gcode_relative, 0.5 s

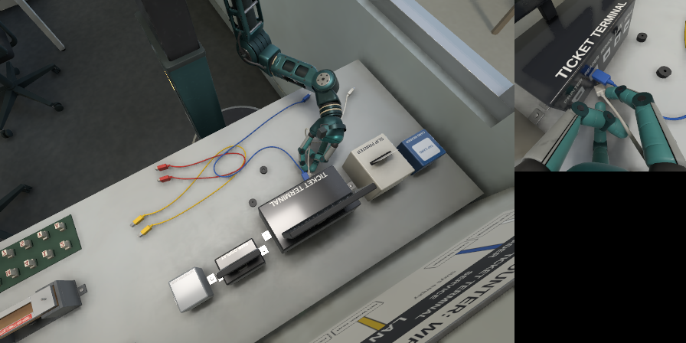R 60 -467 34, -65 -43 -63, -14 88 -45, 27, tips 0 30 107, 15 9 152, -15 9 153. Base. Camera -203 -677 798, 15 34 -93, 87 -50 -5

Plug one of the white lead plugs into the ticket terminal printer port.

G91 G1 X-0.8 Y-3.1 Z-1.5 A0.0 B0.0 C0.0 S26.8
